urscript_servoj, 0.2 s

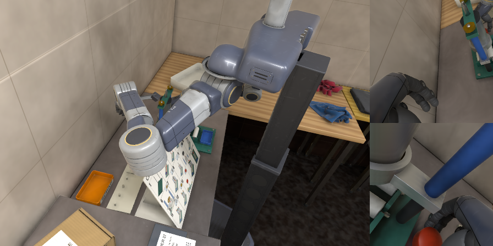R joints 76 22 -94 73 30 -36 -10, 479 -210 822, 0 0 -100, 95 31 0, 37, tips 15 21 124, 24 72 125, 6 73 125, -10 40 63, -21 39 56. L joints 77 79 -103 112 82 -45 -12, 424 216 1078, 0 0 -100, -70 71 1, 38, tips 15 -20 124, 24 -73 126, 6 -74 125, -10 -40 66, -21 -39 60. Torso joints 755. Base. Camera -120 824 1744, 34 -70 -63, -85 -51 10
servoj([1.3225, 0.3877, -1.6402, 1.2811, 0.5221, -0.6359, -0.1829]) # right
rq_move(157) # right
set_thumb([0.015, 0.021, 0.124]) # right
set_index([0.024, 0.072, 0.125]) # right
set_middle([0.006, 0.073, 0.125]) # right
set_ring([-0.010, 0.040, 0.063]) # right
set_little([-0.021, 0.039, 0.056]) # right
servoj([1.3404, 1.3824, -1.8062, 1.9485, 1.4276, -0.7939, -0.2030]) # left
rq_move(153) # left
set_thumb([0.015, -0.020, 0.124]) # left
set_index([0.024, -0.073, 0.126]) # left
set_middle([0.006, -0.074, 0.125]) # left
set_ring([-0.010, -0.040, 0.066]) # left
set_little([-0.021, -0.039, 0.060]) # left
set_torso([0.755])
set_base([0.000, 0.000, 0.0000])

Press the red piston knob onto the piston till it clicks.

servoj([1.3397, 0.3992, -1.6554, 1.3267, 0.5121, -0.6709, -0.1575]) # right
rq_move(198) # right
set_thumb([0.016, 0.036, 0.121]) # right
set_index([0.023, 0.065, 0.123]) # right
set_middle([0.006, 0.066, 0.123]) # right
set_ring([-0.010, 0.041, 0.060]) # right
set_little([-0.020, 0.039, 0.055]) # right
servoj([1.3403, 1.3818, -1.8071, 1.9483, 1.4267, -0.7933, -0.2030]) # left
rq_move(152) # left
set_base([0.000, 0.000, 0.0002])
